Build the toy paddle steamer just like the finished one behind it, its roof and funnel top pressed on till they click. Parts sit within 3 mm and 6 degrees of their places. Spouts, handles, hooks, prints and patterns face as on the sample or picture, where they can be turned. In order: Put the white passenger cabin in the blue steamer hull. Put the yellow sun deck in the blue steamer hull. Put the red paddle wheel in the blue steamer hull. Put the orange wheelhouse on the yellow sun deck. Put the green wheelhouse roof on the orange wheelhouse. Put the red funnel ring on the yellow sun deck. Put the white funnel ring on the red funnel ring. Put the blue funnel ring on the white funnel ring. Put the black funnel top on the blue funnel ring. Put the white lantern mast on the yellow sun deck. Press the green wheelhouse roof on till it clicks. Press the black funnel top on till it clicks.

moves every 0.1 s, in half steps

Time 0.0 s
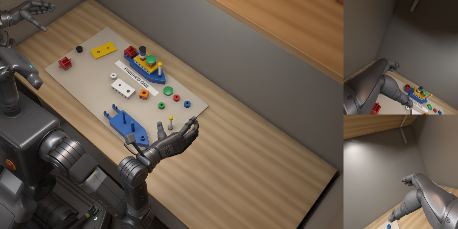C559 R518767406520533592594466492096t515488623i521606624m504606625r487607622l472604602e485838349 L396769523592539493490506401096t515512623i521394624m504394625r487393622l472396602e333823530

R499498502 L499498502
B499497499
B496488497
L500498497 B491476494
B486463491
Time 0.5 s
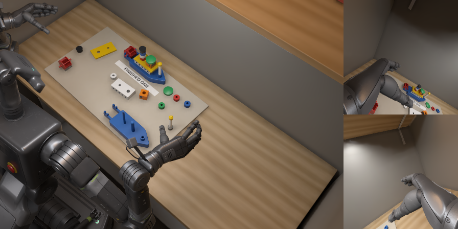C559 R521767400521534592593465491096t515488623i521606624m504606625r487607622l472604602e488837343 L400769518592539492489505401096t515512623i521394624m504394625r487393622l472396602e337823527

B483454488
B481447487
B479442486
R497498500 B478440485
B478440484
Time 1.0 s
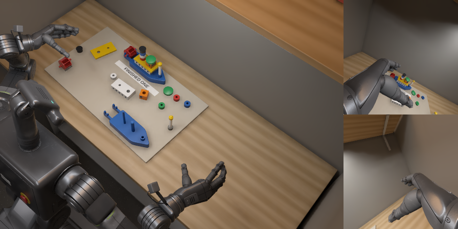C559 R537767368525533591593466487096t515488623i521606624m504606625r487607622l472604602e501838312 L422769491591539488484506401096t515512623i521394624m504394625r487393622l472396602e360823503

B479444485
B481449487
B484458490
B488468492
B492479494
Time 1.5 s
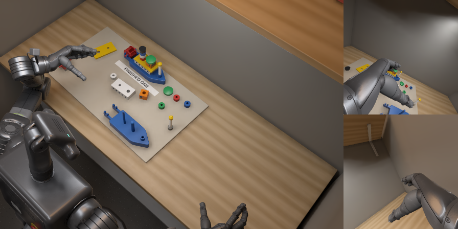C559 R551767336529533590592466483096t515488623i521606624m504606625r487607622l472604602e512837284 L441768464591539483480506402096t515512623i521394624m504394625r487393622l472396602e379823480

B497491497
L498502506
hold
hold
hold
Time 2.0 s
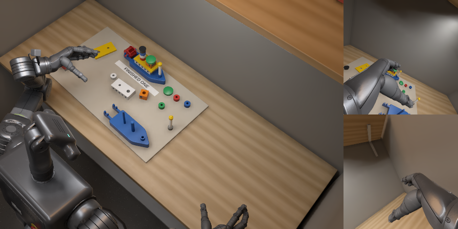C559 R551767336530533589592465483096t515488623i521606624m504606625r487607622l472604602e512837282 L442769465591539483479506402096t515512623i521394624m504394625r487393622l472396602e381823479

hold
hold
hold
hold
R497492500 L497494500e493494500
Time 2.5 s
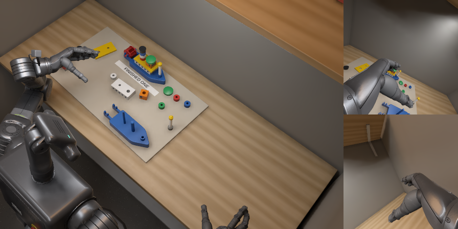C559 R551767335530533590592466482096t515488623i521606624m504606625r487607622l472604602e512838282 L442769464591539483479506402096t515512623i521394624m504394625r487393622l472396602e381823479

R497480498e504486508 L497480498e475478497
R495460497501500498500e505468513 L495460497501500498500e459458493
R493446495e506454512 L494446498e454444489
R494438498e507444505 L496440499e458436490
R499446502e502448504 L497446500e466444489
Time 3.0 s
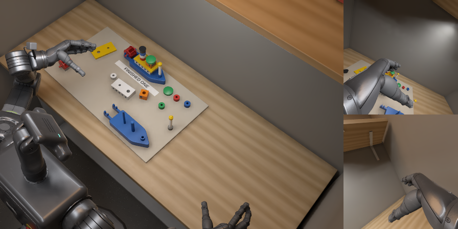C559 R550756334530532590592465482096t515488623i521606624m504606625r487607622l472604602e514829283 L441757463591539483479507402096t515512623i521394624m504394625r487393622l472396602e373812477

R502452504e500454507 L500454503e468450487
R502458504e498460510 L502460504e467456484
R502468504e492470514 L501470506e464464482
R501484506499500502500e492484514 L501486506499500502500e469480485
Re496496509 Le483494493
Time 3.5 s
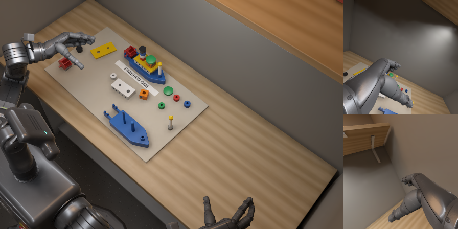C559 R551749335529533590592466482096t515488623i521606624m504606625r487607622l472604602e513820286 L442751464590539483479506402096t515512623i521394624m504394625r487393622l472396602e365802474

hold
hold
hold
hold
E509498
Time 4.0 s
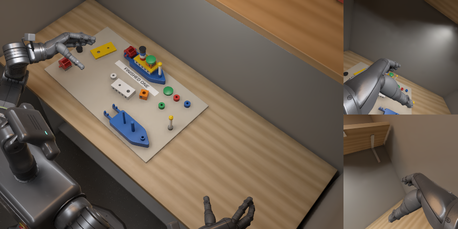C559 R551749335529533590592466482096t515488623i521606624m504606625r487607622l472604602e513820286 L442751464590539483479506402096t515512623i521394624m504394625r487393622l472396602e364802474

R499498502 E532491
E562483
E585476
E590475
E572481
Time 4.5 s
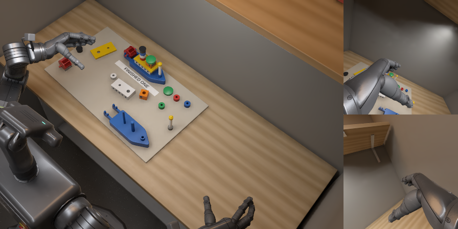C559 R551749335529533590592466482096t515488623i521606624m504606625r487607622l472604602e513820286 L442751464590539483479506402096t515512623i521394624m504394625r487393622l472396602e364802474

hold
hold
hold
hold
hold
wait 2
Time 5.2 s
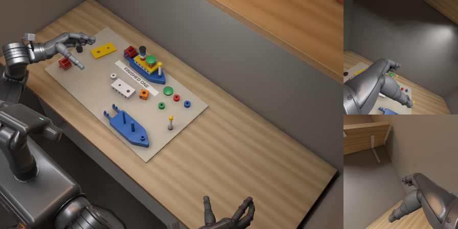C559 R551749335529533590592466482096t515488623i521606624m504606625r487607622l472604602e513820286 L442751464590539483479506402096t515512623i521394624m504394625r487393622l472396602e364802474

L506506511503504505500t500495501i500505501m500505500r500505500l500503502
L514518522505506513500t500490501i500510501m500511500r500511500l500508504
L524550535508510523500t500491502i500505501m500505500r500507500l500505503
L529580541511514528500t501470502i500515502m500509500r500505500l500504502
L531604544513516532500t500498500i500502500m500503500r500502500l501500500
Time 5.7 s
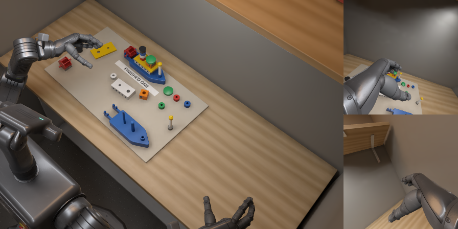C559 R551749335529533590592466482096t515488623i521606624m504606625r487607622l472604602e513820286 L447762470581554479470508405069t515490626i521409627m504405625r488403622l472402606e362805472

L531610544513516532500t501481500i500510501m500506500l500502501
L531610544513516532500t499513498i500495499m500499500l500501500
L532612546513516532500i500496499
L534612545513516532500
L533612543514516533500t500505499
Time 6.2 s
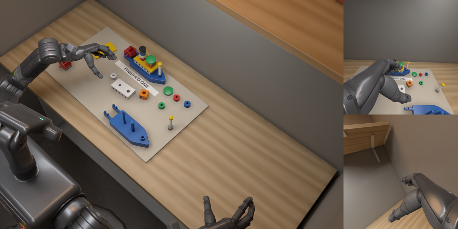C559 R551749335529533590592466482096t515488623i521606624m504606625r487607622l472604602e513820286 L453788480563574476456508410080t515500625i521405626m504405625r488404622l473406608e358812468

L535612542514516533500
L533612543515516531500
L533610543515516531500
L532612542513514532500
L530608538512514530500
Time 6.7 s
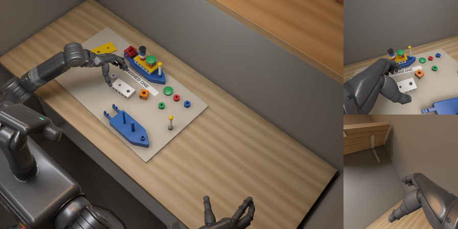C559 R551749335529533590592466482096t515488623i521606624m504606625r487607622l472604602e513820286 L461819491534592479441503419082t515502624i521405626m504405625r488404622l473407608e363815467

L526600531511512524500
L517580523509508516500
L509556511505504509500
L501528506
hold
